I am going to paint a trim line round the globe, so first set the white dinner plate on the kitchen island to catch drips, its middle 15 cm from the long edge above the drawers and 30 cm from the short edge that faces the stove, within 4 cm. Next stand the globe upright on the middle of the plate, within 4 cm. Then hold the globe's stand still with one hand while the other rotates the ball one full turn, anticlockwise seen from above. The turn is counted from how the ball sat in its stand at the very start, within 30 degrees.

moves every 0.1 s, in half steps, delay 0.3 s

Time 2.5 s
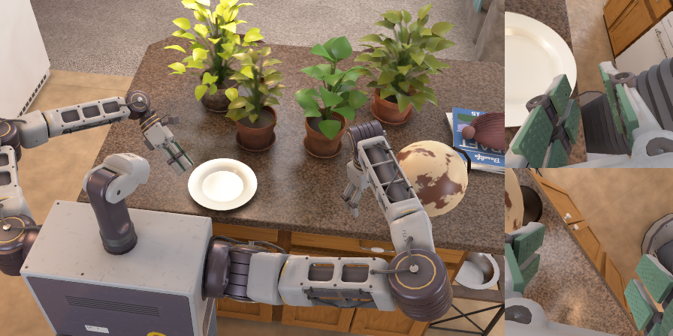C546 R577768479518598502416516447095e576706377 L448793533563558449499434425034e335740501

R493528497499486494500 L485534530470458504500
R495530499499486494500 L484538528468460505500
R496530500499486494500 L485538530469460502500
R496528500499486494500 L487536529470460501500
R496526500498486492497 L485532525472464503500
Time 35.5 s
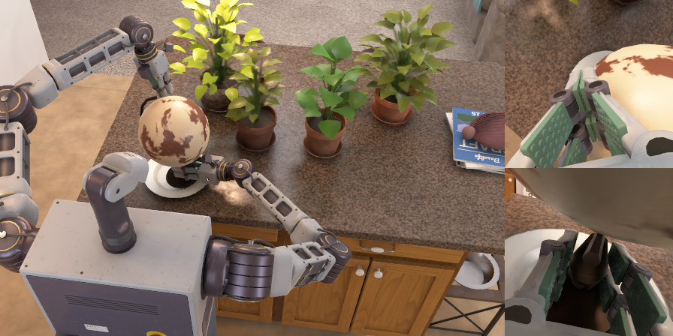C546 R443816553409522535535499594035e551794449 L432759580525597506585481451000e351715503

L494502490
hold
hold
hold
L502494499
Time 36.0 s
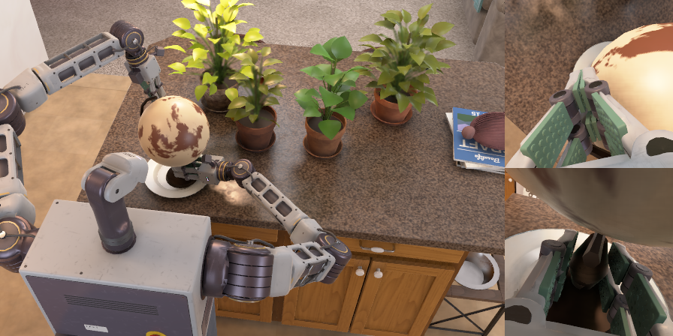C546 R443816553409522535535500594035e551794449 L427761578525597506585481451000e344716501

L498490504500500500510
L493478509500500500506
R503498498500500500540 L490464511500500500515
L493446504
L496432493500500500524
L504424476
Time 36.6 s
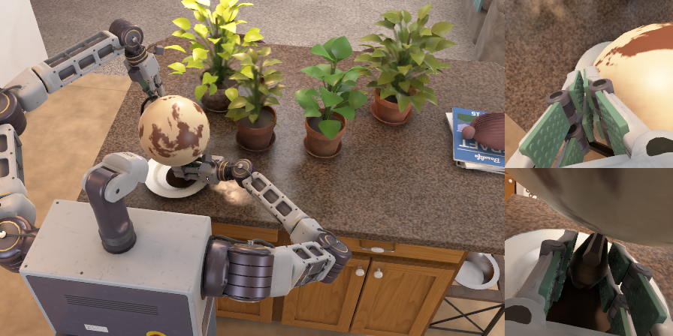C546 R443816553409522534535501594035e551794449 L426759579524597505585481451009e345715501

R500494496 L511420461500500500539
R506494494 L513424452
R514492492 L515426451500500500540
R528490488 L517424450500500500525
R541488483 L517426450500500500533e511462487
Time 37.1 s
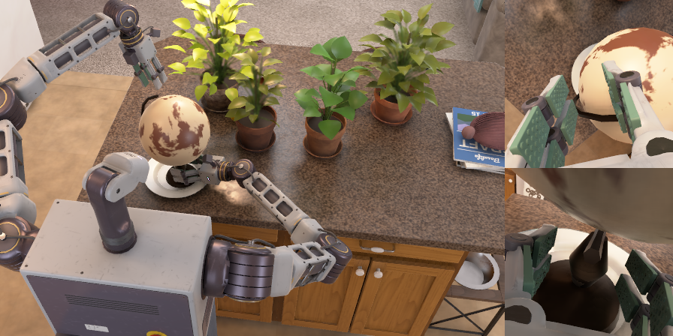C546 R444816553409522534535501594075e551794448 L426742576525597505585481451046e346709500

R554484477 L516434453e510470489
R565480475 L512442458500500500517e512478493
R571480471 L509460472
R573480470 L505474481
R570480472 L501486490
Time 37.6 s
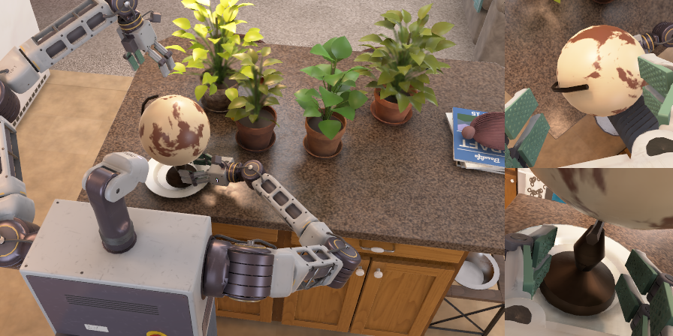C546 R453814550409522535536500593075e557791443 L431723563525597506585481451106e346700496

R560482476 L498494497
R543486482
R526488489
R510494494
hold
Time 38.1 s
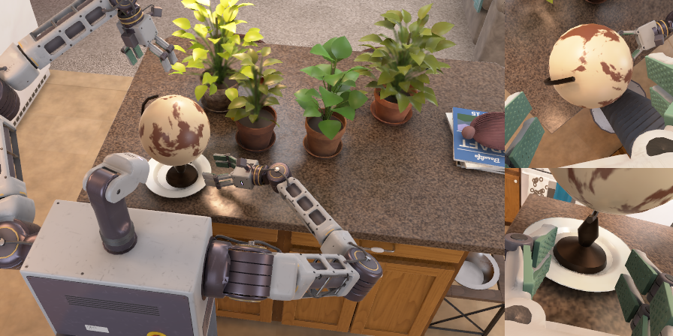C546 R472809542409522535536500593075e568786431 L432717559524597506585481451112e347698494

hold
hold
hold
hold
hold
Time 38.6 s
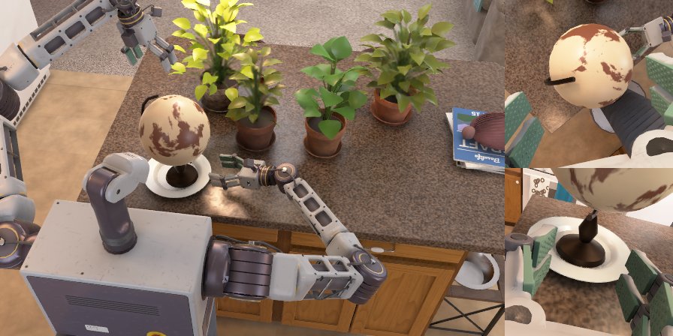C546 R476808541409522534535500594075e569785429 L432717559525597506585481451112e347698495

hold
hold
hold
hold
hold
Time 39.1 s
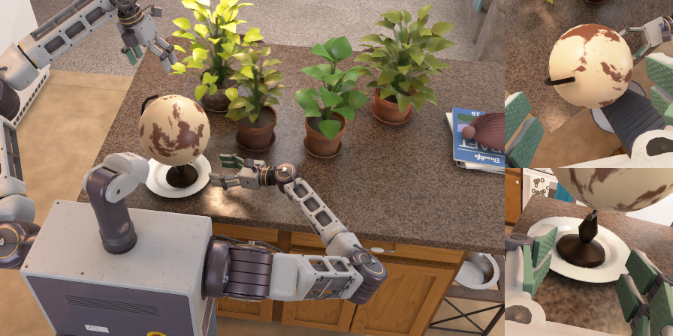C546 R476808541409522535535500593075e569785429 L432717559525597506585481451112e347698495

done
